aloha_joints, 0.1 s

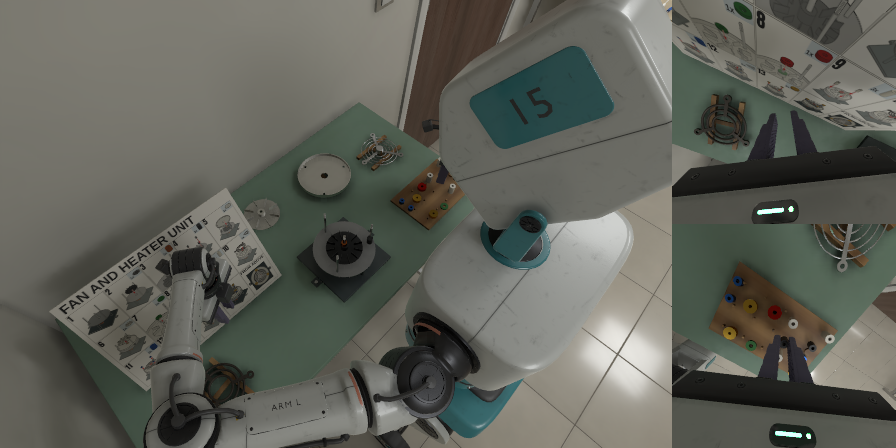R joints 91 80 -107 122 -99 76 18, 351 -357 879, 1 0 -100, 43 -91 0, 14. L joints 107 61 -121 98 -84 73 68, 459 363 911, 0 0 -100, 56 -83 0, 26. Torso joints 392. Camera 59 388 1809, 37 -37 -85, -71 -71 0
[1.872, 1.073, -2.118, 1.714, -1.465, 1.276, 1.183, 0.20, 1.580, 1.388, -1.861, 2.127, -1.722, 1.326, 0.317, 0.11, 0.392]

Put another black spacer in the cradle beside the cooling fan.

[1.871, 1.072, -2.118, 1.714, -1.465, 1.275, 1.183, 0.20, 1.599, 1.245, -1.809, 2.143, -1.678, 1.384, 0.467, 0.00, 0.392]
